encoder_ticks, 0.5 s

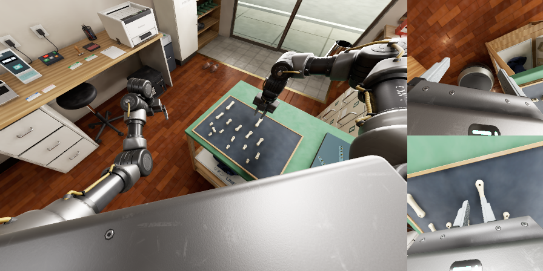R joints 90 47 -116 88 -65 1 1, 528 -410 70, 0 0 -100, -78 -63 0, 27. L joints 38 -10 0 74 -20 -113 24, 614 154 71, 0 0 -100, 0 -100 0, 110. Torso joints 762. Base. Camera 116 -14 661, 50 -10 -86, -20 -98 0
3076,2586,730,3045,1311,2063,2064,27,2476,1939,2053,2892,1817,758,2325,110,762,0,0,2048

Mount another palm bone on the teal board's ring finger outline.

3036,2285,712,2611,1298,2226,1970,27,2475,1939,2054,2892,1817,758,2324,110,762,0,0,2048
